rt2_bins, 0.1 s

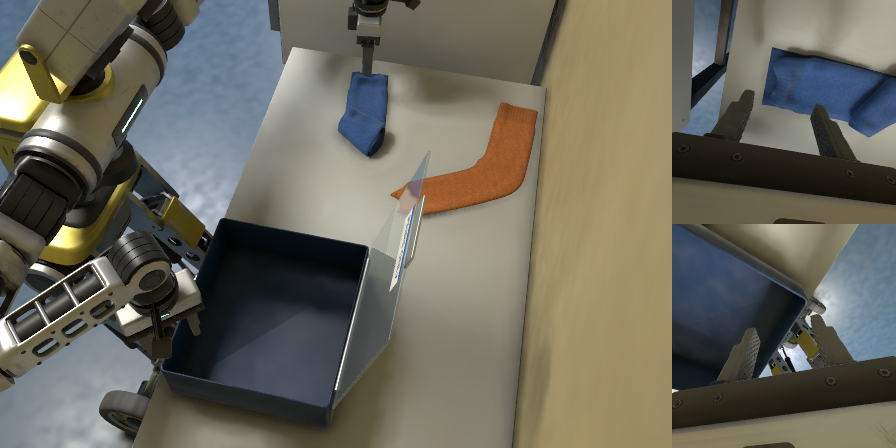R 290 -300 994, 0 0 -100, -71 -71 0, 58. L 397 455 910, 1 -7 -100, 18 -98 7, 64. Base. Camera 654 -687 1953, -16 55 -82, 96 28 0

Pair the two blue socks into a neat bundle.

0 128 128 128 128 128 128 120 129 127 120 128 128 128 106 128 128 128
